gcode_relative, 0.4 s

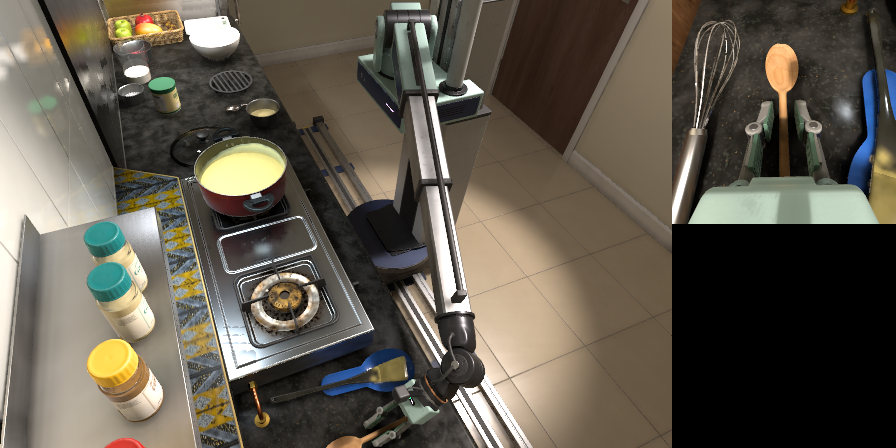R 564 940 19, 80 4 -60, 4 -100 0, 27. Base. Camera 774 1197 996, -26 -63 -73, -93 37 1

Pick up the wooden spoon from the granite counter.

G91 G1 X0.0 Y-0.1 Z-0.5 A0.0 B0.0 C0.0 S2.5
